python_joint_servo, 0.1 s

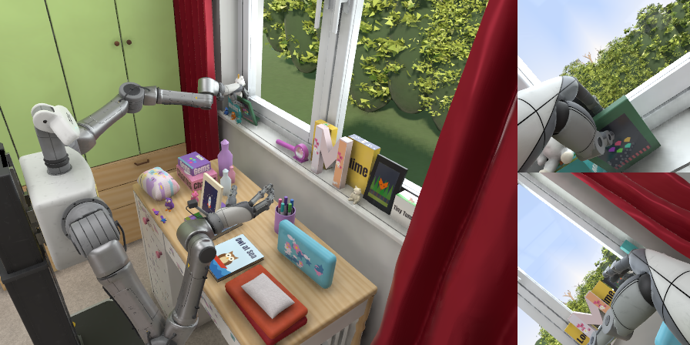R joints 9 30 35 142 -144 56 -85, 527 -328 177, 80 58 14, 56 -81 18, 104, tips 9 -10 133, 25 112 135, 7 113 135, -11 113 131. L joints 94 55 -102 58 59 -19 60, 957 379 118, 52 0 -86, -86 0 -52, 6, tips 17 -40 131, 22 -62 135, 6 -62 134, -11 -62 131. Torso joints 564. Camera -7 -1109 838, 49 68 -54, 82 -57 3
right.servo_j([0.155, 0.518, 0.605, 2.487, -2.513, 0.976, -1.492])
right.gripper.move(0.104)
right.move_thumb(0.009, -0.010, 0.133)
right.move_index(0.025, 0.112, 0.135)
right.move_middle(0.007, 0.113, 0.135)
right.move_ring(-0.011, 0.113, 0.131)
left.servo_j([1.641, 0.963, -1.777, 1.010, 1.031, -0.326, 1.050])
left.gripper.move(0.006)
left.move_thumb(0.017, -0.040, 0.131)
left.move_index(0.022, -0.062, 0.135)
left.move_middle(0.006, -0.062, 0.134)
left.move_ring(-0.011, -0.062, 0.131)
torso.move(0.564)

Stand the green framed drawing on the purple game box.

left.gripper.move(0.000)
left.move_thumb(0.020, -0.071, 0.116)
left.move_index(0.021, -0.039, 0.124)
left.move_middle(0.006, -0.053, 0.130)
left.move_ring(-0.011, -0.060, 0.130)
